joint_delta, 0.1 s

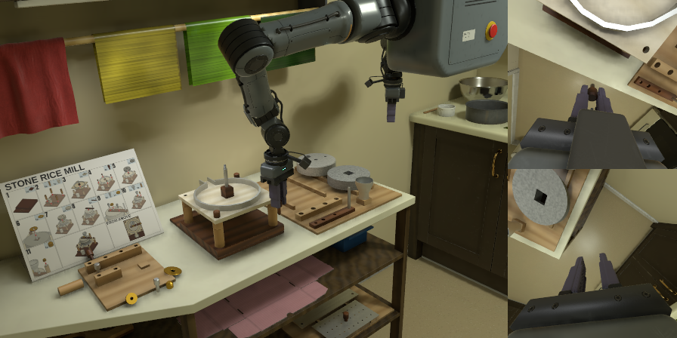R joints 92 51 -122 116 -61 -11 -71, 385 -268 242, 0 1 -100, 67 -75 -1, 28. L joints 64 87 -114 123 -46 -26 132, 220 410 170, 0 0 -100, 27 -96 0, 18. Torso joints 788. Base. Camera -776 1152 776, 77 -51 -37, -57 -82 -6

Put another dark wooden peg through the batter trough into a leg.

R500499500500500500501500 L501501500499499501499483 B492471500
